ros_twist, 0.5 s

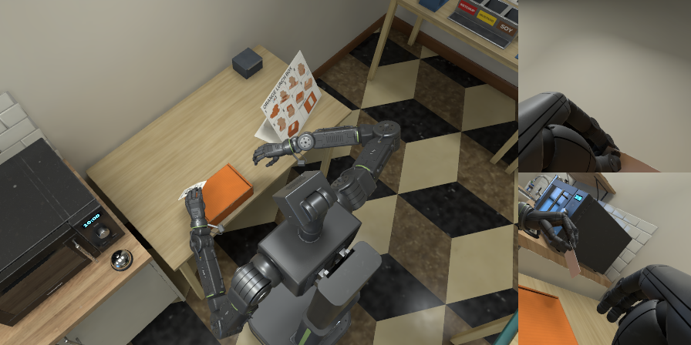R 440 -173 1017, 26 46 -85, 53 66 53, 40, tips 13 13 104, 17 66 105, 3 66 105, -11 66 102, -23 68 92. L 516 84 1023, 73 -61 -31, -35 5 -94, 0, tips 13 -36 104, 17 -44 105, 4 -43 103, -10 -41 101, -23 -42 92. Base. Camera -175 379 2437, 37 -32 -87, -68 -73 -2

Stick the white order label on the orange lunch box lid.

right_twist: {linear: {x: 0.067, y: 0.223, z: 0.043}, angular: {x: 1.13, y: -0.48, z: -0.86}}
right_gripper: {position: 0.041}
right_thumb: {thumb_x: 0.000, thumb_y: 0.000, thumb_z: 0.000}
right_index: {index_x: 0.000, index_y: 0.000, index_z: 0.000}
right_middle: {middle_x: 0.000, middle_y: 0.000, middle_z: 0.000}
right_ring: {ring_x: 0.000, ring_y: 0.000, ring_z: 0.000}
right_little: {little_x: 0.000, little_y: 0.000, little_z: 0.000}
left_twist: {linear: {x: -0.035, y: -0.083, z: 0.003}, angular: {x: -0.18, y: -0.08, z: 0.05}}
left_gripper: {position: 0.000}
left_thumb: {thumb_x: 0.000, thumb_y: 0.000, thumb_z: 0.000}
left_index: {index_x: 0.000, index_y: 0.000, index_z: 0.000}
left_middle: {middle_x: 0.000, middle_y: 0.000, middle_z: 0.000}
left_ring: {ring_x: 0.000, ring_y: 0.000, ring_z: 0.000}
left_little: {little_x: 0.000, little_y: 0.000, little_z: 0.000}
cmd_vel: {linear: {x: 0.000, y: 0.000}, angular: {z: 0.000}}
